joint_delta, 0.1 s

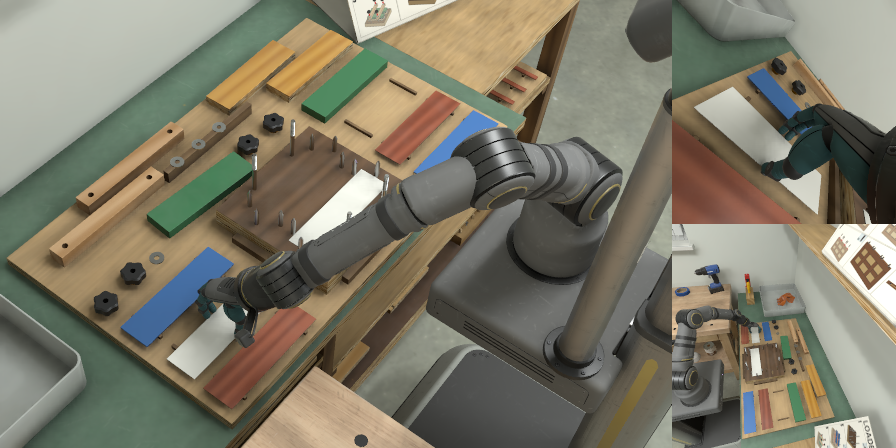R joints -77 46 -23 87 -30 35 86, 394 417 37, 1 0 -100, 100 -1 1, 46, tips 12 10 105, 18 68 105, 4 69 105. Torso joints 495. Base. Camera -186 1043 1326, 34 -53 -78, -80 -59 6

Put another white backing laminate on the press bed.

R499502500500499499501490t500505500i500495500m500495500 B500500500
